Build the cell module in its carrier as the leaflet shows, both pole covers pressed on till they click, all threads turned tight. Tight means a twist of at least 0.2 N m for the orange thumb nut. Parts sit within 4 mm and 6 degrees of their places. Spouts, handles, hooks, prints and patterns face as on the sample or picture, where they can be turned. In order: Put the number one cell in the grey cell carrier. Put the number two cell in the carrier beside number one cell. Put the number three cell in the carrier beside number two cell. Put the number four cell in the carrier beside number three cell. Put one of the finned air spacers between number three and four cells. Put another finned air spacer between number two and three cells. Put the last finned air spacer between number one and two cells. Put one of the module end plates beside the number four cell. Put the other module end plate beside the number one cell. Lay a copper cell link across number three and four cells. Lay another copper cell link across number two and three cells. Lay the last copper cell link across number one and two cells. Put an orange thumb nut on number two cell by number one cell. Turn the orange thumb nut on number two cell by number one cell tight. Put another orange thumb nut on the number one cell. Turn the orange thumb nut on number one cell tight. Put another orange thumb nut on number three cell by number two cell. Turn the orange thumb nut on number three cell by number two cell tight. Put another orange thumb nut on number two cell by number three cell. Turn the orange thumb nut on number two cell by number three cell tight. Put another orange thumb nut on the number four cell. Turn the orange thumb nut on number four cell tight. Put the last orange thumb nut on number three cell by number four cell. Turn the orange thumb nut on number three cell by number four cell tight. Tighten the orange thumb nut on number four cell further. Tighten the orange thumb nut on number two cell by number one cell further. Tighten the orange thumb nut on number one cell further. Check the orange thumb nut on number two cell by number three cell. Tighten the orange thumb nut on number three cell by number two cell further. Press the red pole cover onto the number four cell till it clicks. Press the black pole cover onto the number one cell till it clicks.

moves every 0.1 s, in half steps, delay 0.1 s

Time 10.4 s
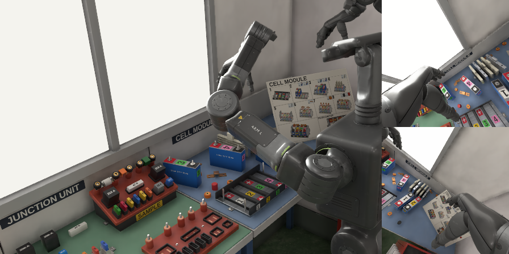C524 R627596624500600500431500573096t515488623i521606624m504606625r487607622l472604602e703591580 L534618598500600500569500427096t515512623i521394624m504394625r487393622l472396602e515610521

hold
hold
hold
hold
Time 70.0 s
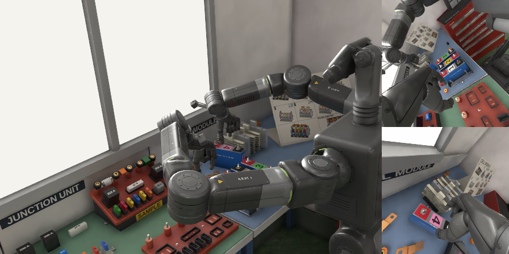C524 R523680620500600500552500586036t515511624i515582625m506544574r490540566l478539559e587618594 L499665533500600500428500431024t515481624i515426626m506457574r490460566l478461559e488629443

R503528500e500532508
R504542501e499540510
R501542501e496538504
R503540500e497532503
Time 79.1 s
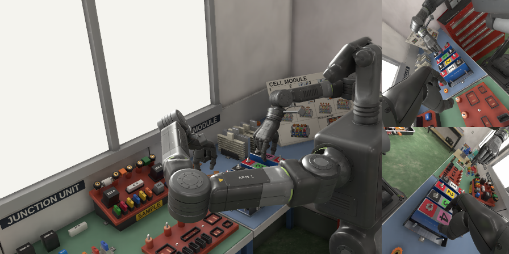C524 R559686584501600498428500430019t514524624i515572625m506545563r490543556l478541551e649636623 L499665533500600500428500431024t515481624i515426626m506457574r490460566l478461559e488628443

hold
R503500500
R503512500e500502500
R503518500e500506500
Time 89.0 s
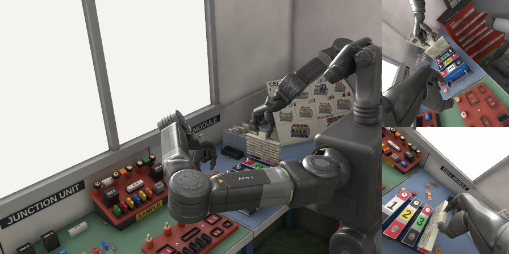C524 R554660580499600500430500572015t515526624i515568625m507545563r490542556l478542551e632602614 L499665533500600500428500431024t515481624i515426626m506457574r490460566l478461559e488628443

R503506500
R503504500
R503506500
R503506500
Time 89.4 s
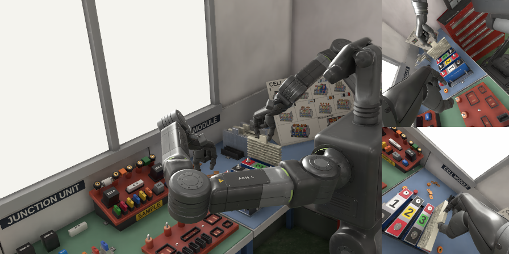C524 R554662579500600499430500572015t515526624i515568625m507545563r490542556l478542551e631602614 L499665533500600500428500431024t515481624i515426626m506457574r490460566l478461559e488628443

hold
hold
hold
R503504500
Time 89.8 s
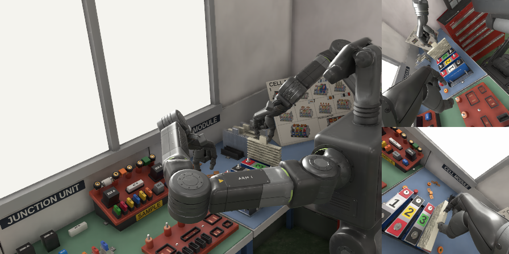C524 R554663580500600499430500572015t515526624i515568625m507545563r490542556l478542551e631603614 L499665533500600500428500431024t515481624i515426626m506457574r490460566l478461559e488628443

R501510499
R503514497
R504512498
R503508500
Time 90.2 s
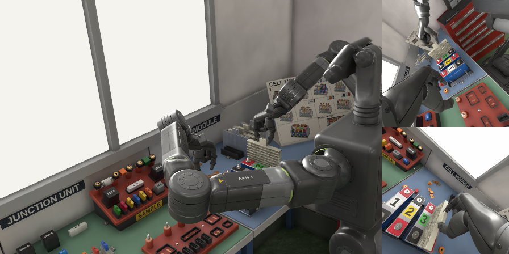C524 R554665579500600499430500572015t515526624i515568625m507545563r490542556l478542551e630604614 L499665533500600500428500431024t515481624i515426626m506457574r490460566l478461559e488628443

hold
hold
hold
R504514501
R504532501
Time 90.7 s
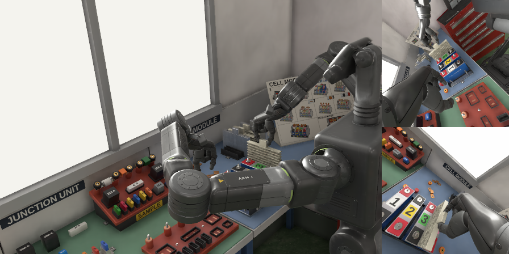C524 R554666579500600499430500572015t515526624i515568625m507545563r490542556l478542551e630605614 L499665533500600500428500431024t515481624i515426626m506457574r490460566l478461559e488628443

R504550501499500501500
R504558501
R504558501e488530508
R506552500e489524506
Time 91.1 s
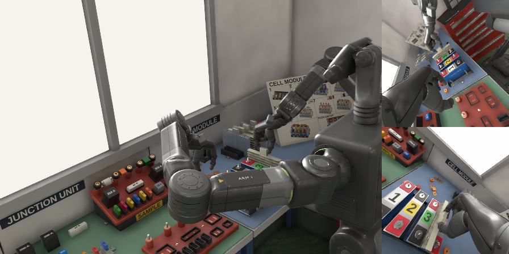C524 R554677580499600499431500572015t515526624i515568625m507545563r490542556l478542551e628610616 L499665533500600500428500431024t515481624i515426626m506457574r490460566l478461559e488628443

R504538498
R503526500
R503512500
hold
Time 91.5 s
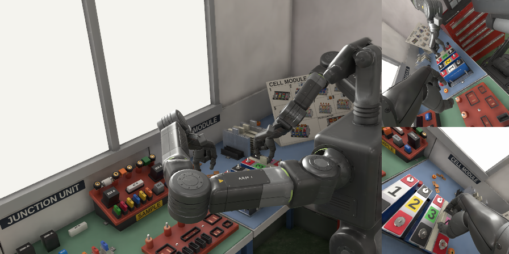C524 R554684580499600499430500572015t515526624i515568625m507545563r490542556l478542551e626614617 L499665533500600500428500431024t515481624i515426626m506457574r490460566l478461559e488628443

hold
Rt500505499i501495499
Rt500499500i500499500
Ri500501500
Rt500498500i500502500
Rt500498500i500502500
Rt500498500i500502500
Rt500497500m500499502r500499502l500499501
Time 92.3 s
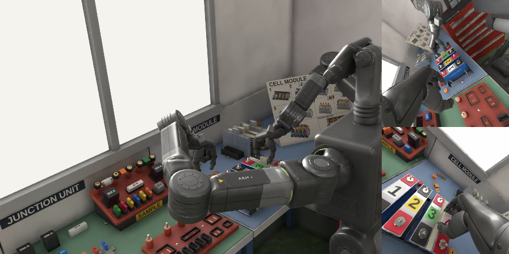C524 R554685579499600499430500572019t515524624i515571625m507545563r490542556l478542551e626615617 L499665533500600500428500431024t515481624i515426626m506457574r490460566l478461559e488628443

Rm500499506r500499504l500499504
Ri500501500l500499503
Rm500500506r500499506l501499505
Rm500500506l500500503
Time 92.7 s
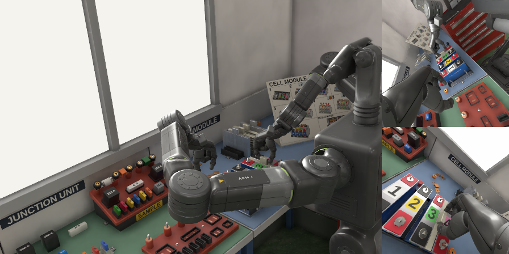C524 R554685579499600499430500572022t515521624i515572625m507543568r490541560l478540554e626615617 L499665533500600500428500431024t515481624i515426626m506457574r490460566l478461559e488628443

Rr500500504l500500503
Rr500500502
R503494500r500500502l501499502
R503476500l501499502
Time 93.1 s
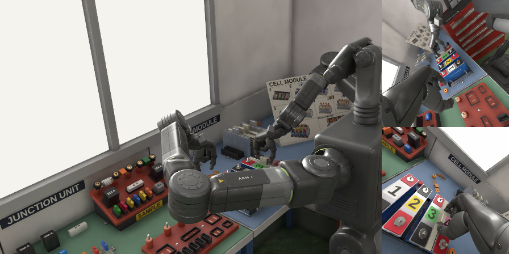C524 R554685580499600499430500572022t515521624i515573625m507543574r490540565l478540558e626615617 L499665533500600500428500431024t515481624i515426626m506457574r490460566l478461559e488628443

R502452507
R497436530
R493436558e553474504
R490450585e558486507
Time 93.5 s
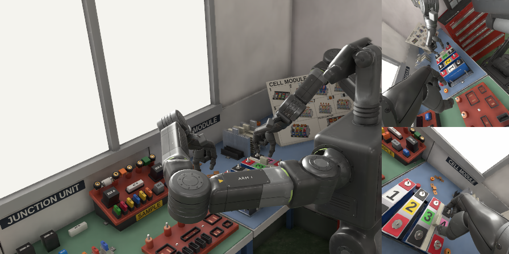C524 R554677582499600499430500572022t515521624i515573625m507543574r490540566l479539560e629611617 L499665533500600500428500431024t515481624i515426626m506457574r490460566l478461559e488628443

R488468600
R487482607
R485488610
R485494610501500501500
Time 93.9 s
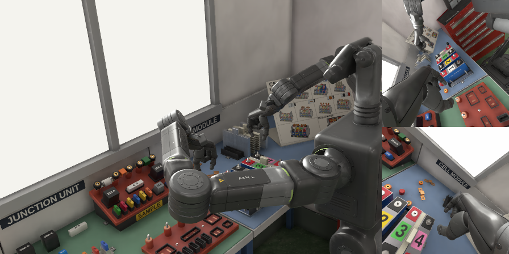C524 R551670600499600499430501572022t515521624i515573625m507543574r490540566l479539560e640611619 L499665533500600500428500431024t515481624i515426626m506457574r490460566l478461559e488628443

R485500610e514514505
R486504608
R484504607
R486510606
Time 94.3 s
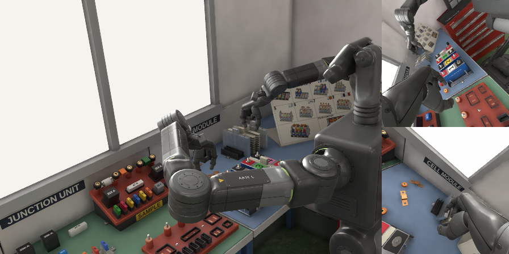C524 R547669622499600499430500572022t515521624i515573625m507543574r490540566l479539560e643614620 L499665533500600500428500431024t515481624i515426626m506457574r490460566l478461559e488628443

R486514606
R486522606503502500500
R485528600e472520501
R490534577
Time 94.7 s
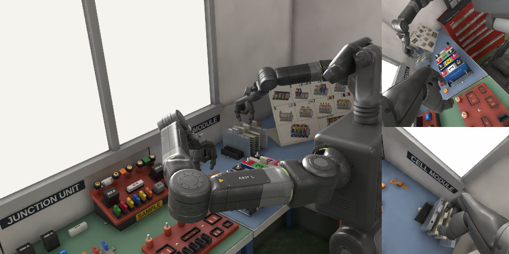C524 R544673644499600499431500572022t515521624i515573625m507543574r490540566l479539560e641619621 L499665533500600500428500431024t515481624i515426626m506457574r490460566l478461559e488628443

R494534551
R498524523
R500508508
hold
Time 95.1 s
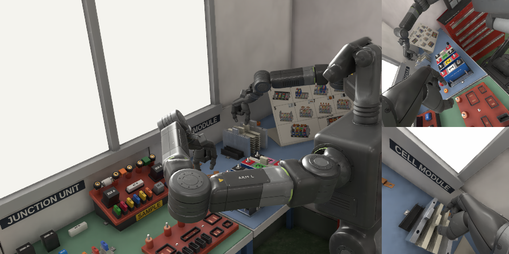C524 R542680656500600499431500572022t515521624i515573625m507543574r490540566l479539560e637623621 L499665533500600500428500431024t515481624i515426626m506457574r490460566l478461559e488628443

hold
hold
R501516499t500496500i500503500
R501532499
R501542499t500497500
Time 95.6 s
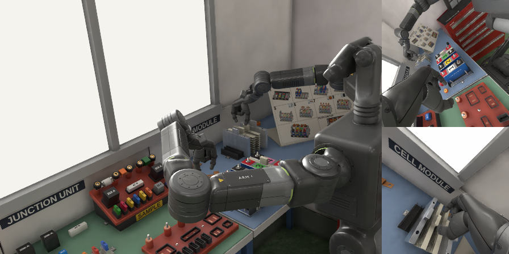C524 R542680656499600500431500572023t515520624i515574625m507543574r490540566l479539560e637624621 L499665533500600500428500431024t515481624i515426626m506457574r490460566l478461559e488628443

R501534499
R503520500
hold
hold
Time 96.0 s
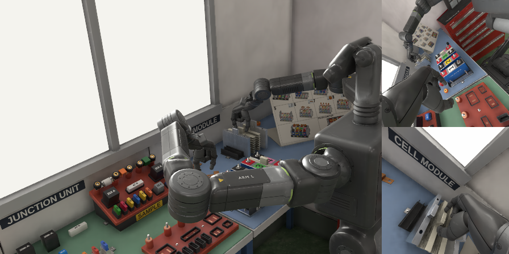C524 R542688656499600500431500572027t515517624i515576625m507543574r490540566l479539560e636627622 L499665533500600500428500431024t515481624i515426626m506457574r490460566l478461559e488628443

hold
Rt500506500i500495500
R501498499t500512500i500489500
Rt500502500i500499500
Rt501505499i501495499m500500499r500500499l500500499
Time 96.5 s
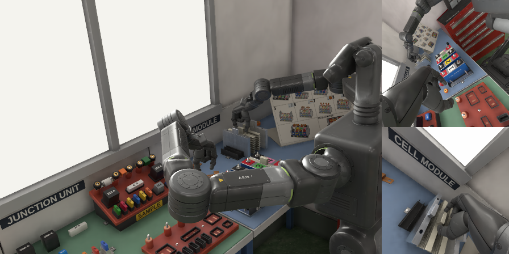C524 R542688656499600500431500572019t515523624i515571625m507543574r490540566l479539560e636627622 L499665533500600500428500431024t515481624i515426626m506457574r490460566l478461559e488628443

Rt501508498i501492498m500500497r500500497l500500497
Rt501512498i501488498l501500497
Ri501490498m500500497r500500497
Rm500500497r500500497l501501498
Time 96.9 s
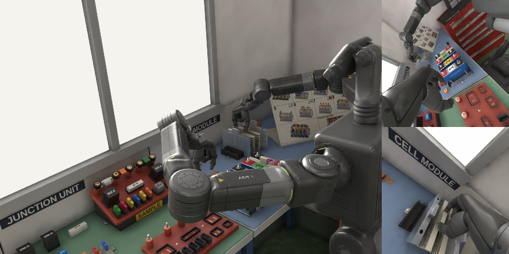C524 R542688656499600500431500572015t515526624i515568625m507543571r491540563l479539557e636627622 L499665533500600500428500431024t515481624i515426626m506457574r490460566l478461559e488628443

Rm500500497l500500498
Rm500500497r500500497l500500498
Rm500500497l500500498
Rm500500497r499500497l500501498
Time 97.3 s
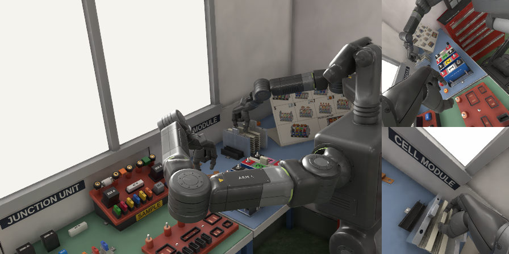C524 R542688656499600500431500572015t515526624i515568625m507544567r491540560l479539554e636627622 L499665533500600500428500431024t515481624i515426626m506457574r490460566l478461559e488628443

hold
R503494500m500501498r500501498l500501498
R503472500
R501444499
R501414496m500501499r499501499l500501499e503460494 Le500502500
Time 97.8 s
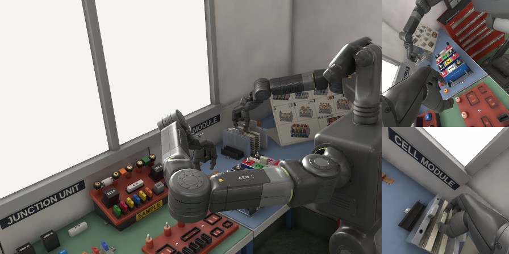C524 R542686656500600500431500572015t515526624i515568625m507544564r490541557l479541552e636627622 L499665533500600500428500431024t515481624i515426626m506457574r490460566l478461559e488628443

R503398494e500452492
R502384489e498450490
R503384479r500502499e497452489
R501384466e499450486
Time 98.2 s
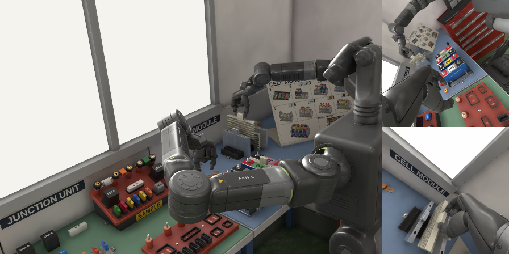C524 R542668655499600500431500572016t515526624i515568625m507545563r490541556l478542551e637618620 L499665533500600500428500431024t515481624i515426626m506457574r490460566l478461559e488629443

R503392452e501450484
R504402433e505450483
R504416418
R503434404
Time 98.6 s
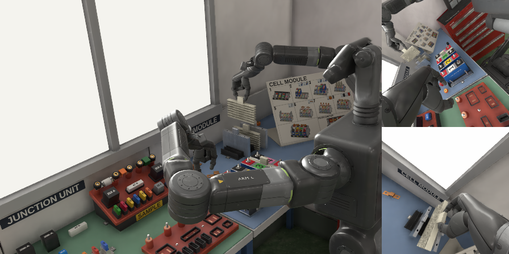C524 R542646646499600500431499572016t515526624i515568625m507545563r490543556l478542551e638608618 L499665533500600500428500431024t515481624i515426626m506457574r490460566l478461559e488629443

R503456395
R504474388
R505490384e496472486
R504504382e494474486
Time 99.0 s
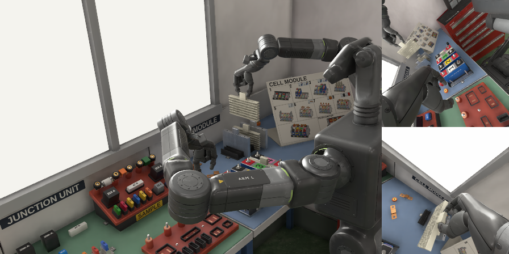C524 R543637626499600500431499572016t515526624i515568625m507545563r490543556l478542551e639601615 L499665533500600500428500431024t515481624i515426626m506457574r490460566l478461559e488629443

R505516384499500501500e486476485
R505526386e479482487
R506532389e472484486
R504540391e462486485
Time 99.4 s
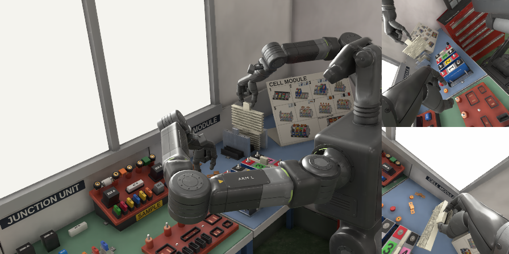C524 R543639603498600500431499572016t515526624i515568625m507545563r490543556l478542551e636596612 L499665533500600500428500431024t515481624i515426626m506457574r490460566l478461559e488629443

R504548394e455490484
R505554399497498500500e449492481
R505562405
R505562426
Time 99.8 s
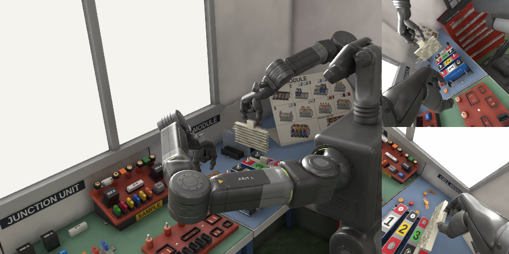C524 R543649581498600500431499572016t515526624i515568625m507545563r490543556l478542551e627594608 L499665533500600500428500431024t515481624i515426626m506457574r490460566l478461559e488629443

R504556450
R504536477
R504516493
R504504498
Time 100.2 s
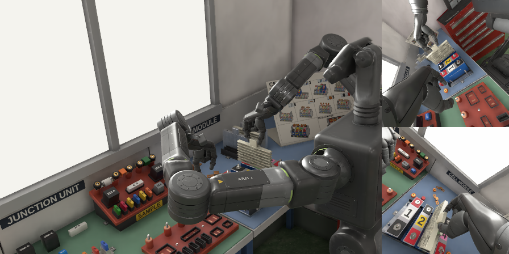C524 R544660570498600499430499572016t515526624i515568625m507545563r490543556l478542551e619596606 L499665533500600500428500431024t515481624i515426626m506457574r490460566l478461559e488629444

R503504500
R503504500
R503504500
R503502500
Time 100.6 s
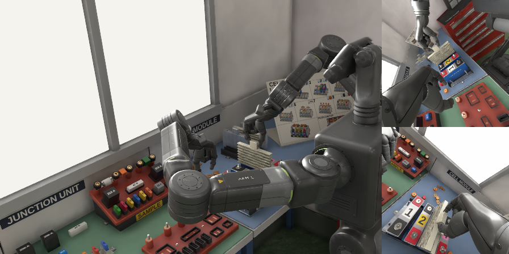C524 R544662570498600499431500572016t515526624i515568625m507545563r490543556l478542551e618596606 L499665533500600500428500431024t515481624i515426626m506457574r490460566l478461559e488629443

hold
hold
hold
R503504500
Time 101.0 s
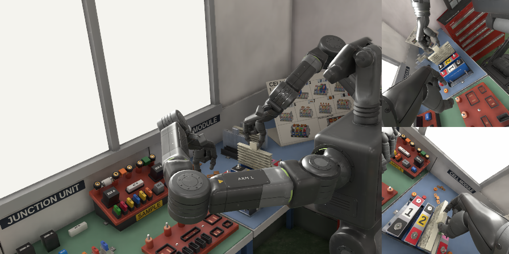C524 R544663570498600499430500572016t515526624i515568625m507545563r490543556l478542551e618597606 L499665533500600500428500431024t515481624i515426626m506457574r490460566l478461559e488629443

R503510500
R503514500
R503512500
R503508500t499510498
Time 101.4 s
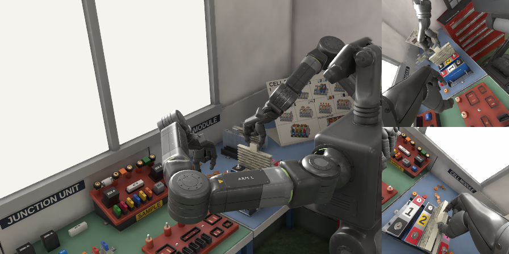C524 R544665570498600499430500572016t515526624i515568625m507545563r490543556l478542551e617598607 L499665533500600500428500431024t515481624i515426626m506457574r490460566l478461559e488629443

hold
hold
hold
R504514501e497502500
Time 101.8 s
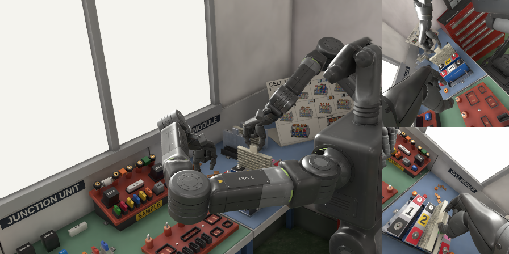C524 R544666570498600499430500572016t514526624i515568625m507545563r490543556l478542551e617598607 L499665533500600500428500431024t515481624i515426626m506457574r490460566l478461559e488629443

R504532501e490512502
R503550500e483520504
R503556500499500501500
R503556500
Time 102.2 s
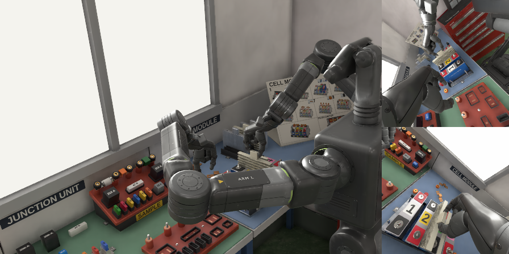C524 R544673570498600499430500572016t514526624i515568625m507545563r490543556l478542551e615600607 L499665533500600500428500431024t515481624i515426626m506457574r490460566l478461559e488629443

R506552500t501510498
R506540500
R503528500
R503512500
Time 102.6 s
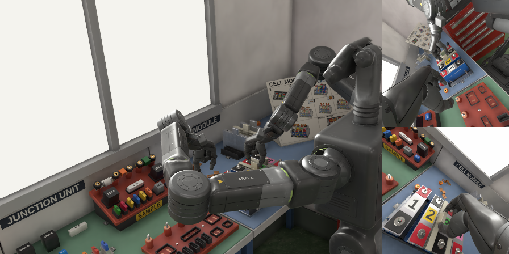C524 R544683570498600498430500572016t515526624i515568625m507545563r490543556l478542551e612607609 L499665533500600500428500431024t515481624i515426626m506457574r490460566l478461559e488629443

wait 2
Rt501505499i501495499
Rt500499500i500499500
Ri500501500
Rt500498500i500501500
Rt500498500i500502500
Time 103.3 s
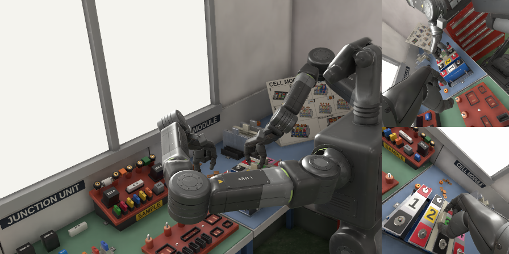C524 R544684570498600498430500572018t515525624i515570625m507545563r490543556l478542551e611608609 L499665533500600500428500431024t515481624i515426626m506457574r490460566l478461559e488629443

Rt500497500i500503500
Ri500502500
Rt500497500m500499505r500498504l500498504
Rm500500506r500499504l500499503
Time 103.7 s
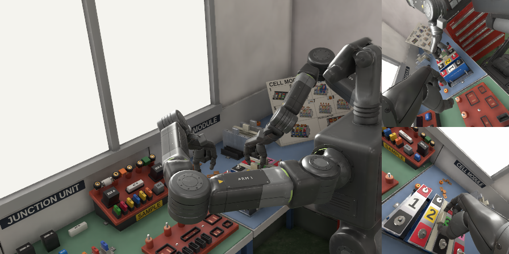C524 R544684570498600498430500572022t515522624i515572625m507545563r490543556l478542551e611608609 L499665533500600500428500431024t515481624i515426626m506457574r490460566l478461559e488629443

Rm500500506r500498507l501498506
Ri500501500m500500505r500500504l501500503
Rm500499504r500500503l500500503
Rm499499504r500500502l500500502
